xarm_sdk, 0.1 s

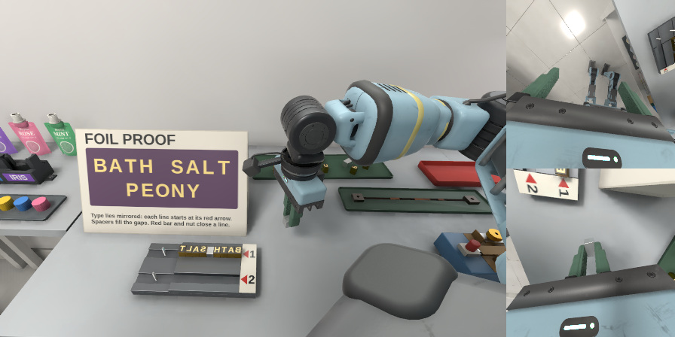R 396 -322 879, 1 1 -100, 92 -38 0, 16. L 380 209 1106, -1 0 -100, 0 -100 0, 110. Base. Head -40 38. Camera 203 -56 1251, 60 -51 -61, -64 -76 0
right.set_servo_cartesian([395.6, -322.2, 879.3, 179.9, -0.6, 67.6])
right.set_gripper_position(121)
left.set_servo_cartesian([380.1, 209.0, 1106.2, -179.9, 0.4, 0.1])
left.set_gripper_position(850)
base.move(0.0, 0.0, 0.0)
head.move(-40.2, 37.8)

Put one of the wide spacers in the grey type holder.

right.set_servo_cartesian([388.2, -260.7, 876.7, 180.5, -0.7, 59.1])
right.set_gripper_position(0)
left.set_servo_cartesian([380.3, 209.0, 1106.2, -179.9, 0.4, 0.1])
base.move(-0.3, 0.0, 0.0)
head.move(-40.1, 37.8)
